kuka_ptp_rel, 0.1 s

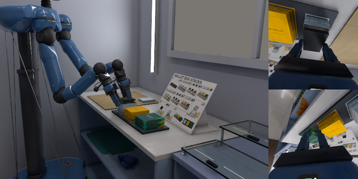R joints 20 8 123 4 -102 -6, 514 -359 128, 47 -10 -88, 21 98 0, 32. L joints -43 41 69 -17 -103 63, 565 -150 115, 28 13 -95, -42 91 0, 68. Torso joints 637. Base. Camera 551 -1755 513, 4 98 -21, 100 -4 1

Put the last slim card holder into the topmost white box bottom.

L: PTP_REL {A1 -0.01, A2 -0.02, A3 -0.25, A4 0.00, A5 0.24, A6 0.09}
L: GRIP(59.7)
